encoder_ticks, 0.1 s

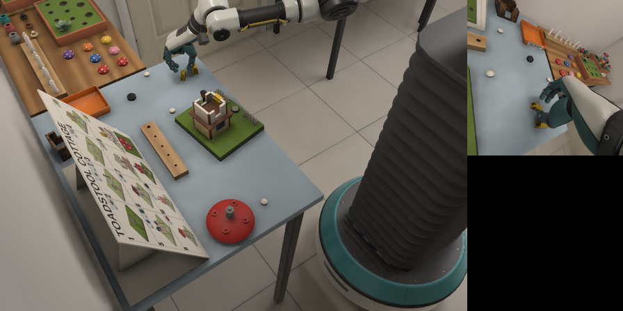R joints 29 34 54 17 -53 21, 523 -593 846, -1 0 -100, 81 -59 0, 23, tips 15 28 124, 24 66 125, 6 66 125, -10 40 66, -22 39 60. Torso joints 402. Base. Camera 891 305 1684, -31 -51 -80, -85 53 -2
2381,2439,2659,2242,1449,2286,23,15,28,124,24,66,125,6,66,125,-10,40,66,-22,39,60,402,0,0,2048

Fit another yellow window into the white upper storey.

2388,2434,2638,2238,1464,2280,23,15,28,124,24,66,125,6,66,125,-10,40,66,-21,40,59,402,0,0,2048
